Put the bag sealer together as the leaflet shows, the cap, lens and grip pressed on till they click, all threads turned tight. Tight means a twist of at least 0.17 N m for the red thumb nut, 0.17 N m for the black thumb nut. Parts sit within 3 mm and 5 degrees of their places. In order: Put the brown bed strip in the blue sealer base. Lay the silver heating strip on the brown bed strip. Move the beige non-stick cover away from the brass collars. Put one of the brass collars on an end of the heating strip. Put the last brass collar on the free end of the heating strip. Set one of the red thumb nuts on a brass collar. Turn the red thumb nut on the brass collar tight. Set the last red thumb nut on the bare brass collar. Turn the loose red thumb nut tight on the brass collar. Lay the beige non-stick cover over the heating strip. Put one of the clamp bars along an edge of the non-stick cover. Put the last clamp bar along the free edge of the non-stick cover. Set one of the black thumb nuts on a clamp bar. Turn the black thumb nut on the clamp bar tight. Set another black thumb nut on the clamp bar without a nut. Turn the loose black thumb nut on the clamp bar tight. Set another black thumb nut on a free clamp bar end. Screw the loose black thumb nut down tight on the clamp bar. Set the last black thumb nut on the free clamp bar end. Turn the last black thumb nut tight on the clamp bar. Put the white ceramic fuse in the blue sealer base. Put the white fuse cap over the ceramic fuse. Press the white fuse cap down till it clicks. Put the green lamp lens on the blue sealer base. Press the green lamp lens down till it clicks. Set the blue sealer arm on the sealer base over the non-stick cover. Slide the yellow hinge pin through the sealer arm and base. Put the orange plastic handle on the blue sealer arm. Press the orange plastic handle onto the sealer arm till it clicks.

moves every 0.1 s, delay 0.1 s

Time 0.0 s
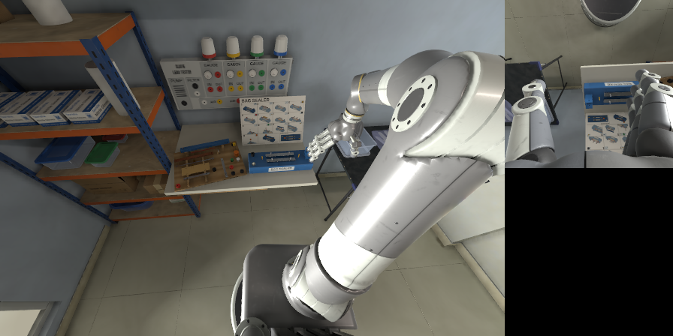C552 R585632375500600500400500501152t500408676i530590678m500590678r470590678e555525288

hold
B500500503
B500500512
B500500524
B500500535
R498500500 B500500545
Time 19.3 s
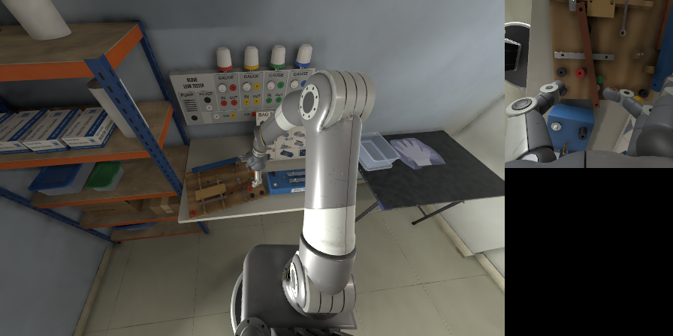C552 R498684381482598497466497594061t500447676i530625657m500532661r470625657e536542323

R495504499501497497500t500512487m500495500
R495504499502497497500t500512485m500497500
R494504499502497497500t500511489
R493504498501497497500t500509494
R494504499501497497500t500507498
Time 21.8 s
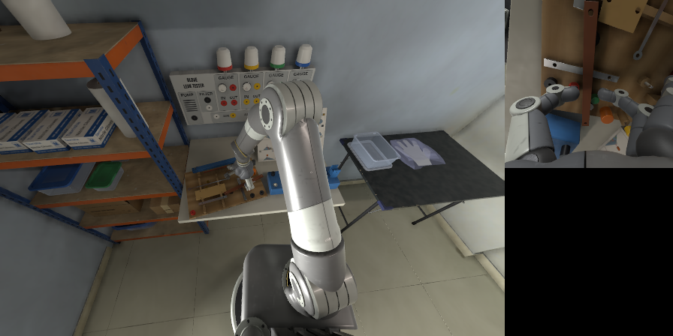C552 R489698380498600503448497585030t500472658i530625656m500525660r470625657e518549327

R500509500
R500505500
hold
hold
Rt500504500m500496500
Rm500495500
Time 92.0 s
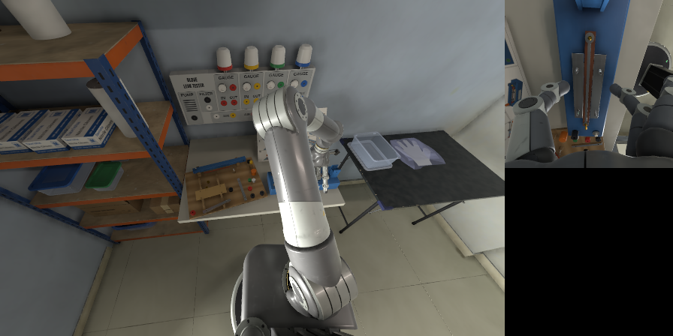C552 R577681386500600500511500401113t500433680i530625657m500570681r470625657e516556332

Rt500482496m500513497
hold
hold
R499498500500499500500t500507499m500492500
R495495499500497499500t500511500m500488500
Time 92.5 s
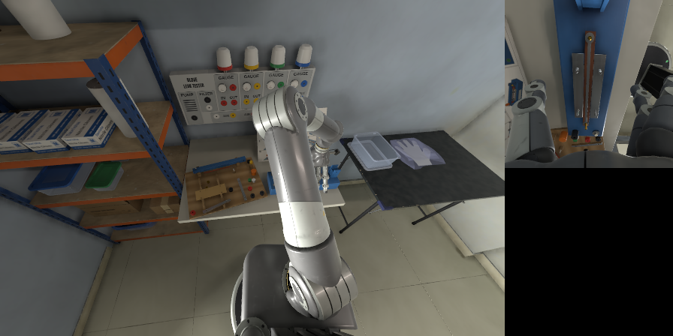C552 R577681386500600500511500401152t500408676i530625657m500590678r470625657e516556332

R487493498500491499500t500510499m500489500
R476493497500483500500t500509499m500489499
R465495496500475500500t500508499m500489499
R456498495500469500500t500507500m500489500
R450500494499465500500t500507500m500488500
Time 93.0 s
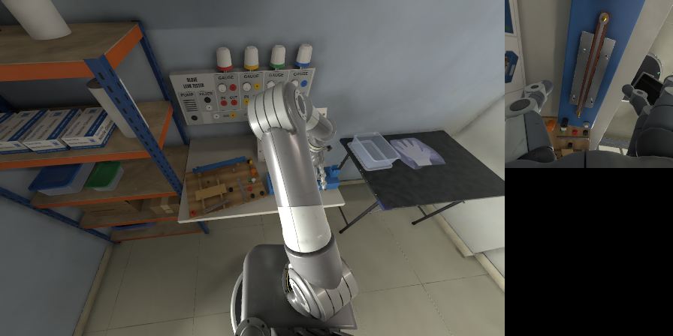C552 R564678385501600501542500409122t500424676i530625657m500570678r470625657e511548323

R448501493499464500500t500507500m500487500
R448501493499463500500t500508500m500488500
R448501493499463500500t500508499m500488500
R447501494500463500500t500509499m500495500
R447502494500463500500t500509500m500495500
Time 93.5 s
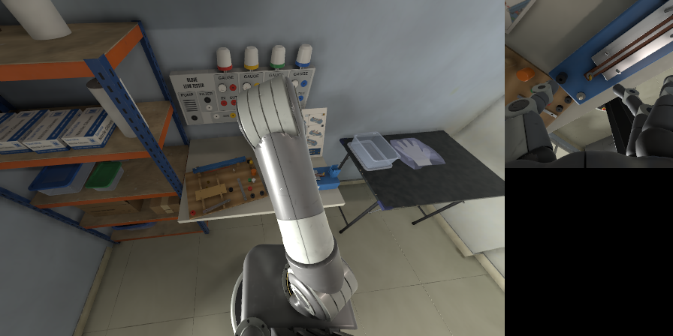C552 R535678381501600500592499460094t500434676i530625657m500552678r470625657e507542312

R448502493499463500500t500510500m500496500
R448501494499463500500t500510500
R448501494500464500500t500510500m500498500
R447501493500464500500t500499500i500498501m500495500
R448501493500463500500t500502500i500499500m500499500
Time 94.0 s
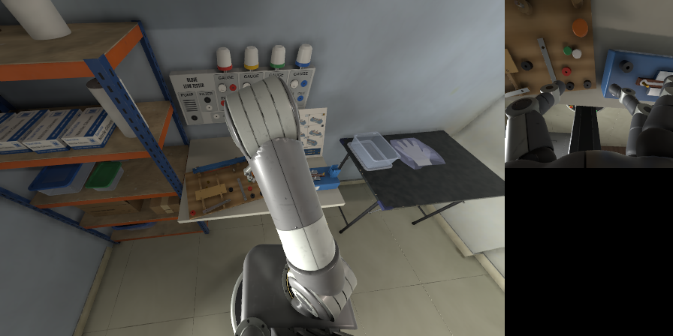C552 R506679377502600501595498531077t500447676i530625657m500548678r470625657e503540306

R447501494500463500500t500502500m500498500
R448502494499463500500t500507500i500498502m500494500r500498502
R448502493499463501500t500501500i500501500m500501500r500500499
R448502494500464501500t500502500m500503500
R449503494500464500500r500502498
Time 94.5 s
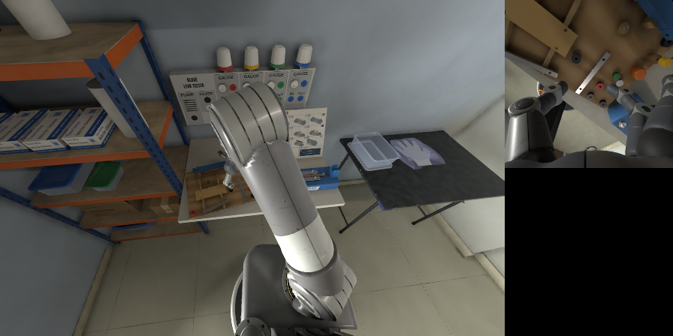C552 R476680373501600502550498587071t500450676i530624657m500544678r470622659e498542306

R451508493500463500500r500503497
R454514494500464501500r500503497
R462518496500468501500r500505496
R471519497500473501500
R480516497500481501500r500505496
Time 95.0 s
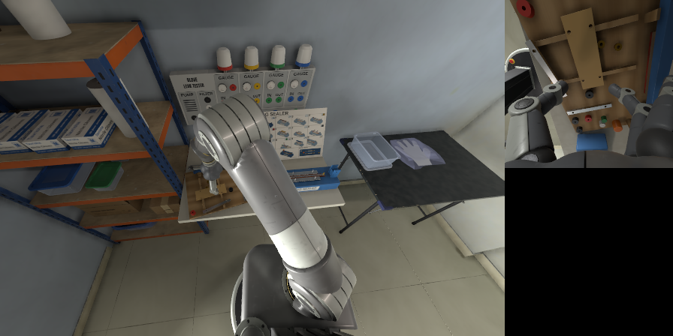C552 R451687370501600502484498599074t500450676i530625657m500547678r470621660e491550311

R488511498501488501500
R495505499501494500500
R499501500
hold
hold
